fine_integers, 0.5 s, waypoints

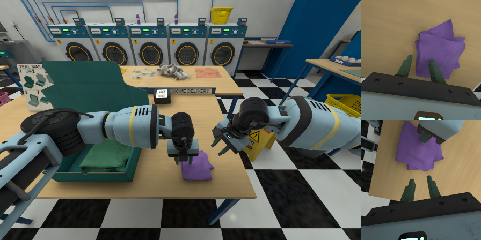R 474 -151 102, 10 25 -96, 80 55 23, 31. L 453 -14 40, 0 -4 -100, 0 -100 4, 43. Base. Head 0 42. Camera 191 0 514, 74 0 -67, 0 -100 0
47388,-15131,10245,-14189,-27441,-4253,3106,45334,-1436,4016,30975,57,38,4331,0,0,0,-14,7336

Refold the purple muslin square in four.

47395,-15130,10235,-14189,-27440,-4251,3106,45483,-1586,1458,30968,1028,-56,4385,-2,23,0,-16,7332
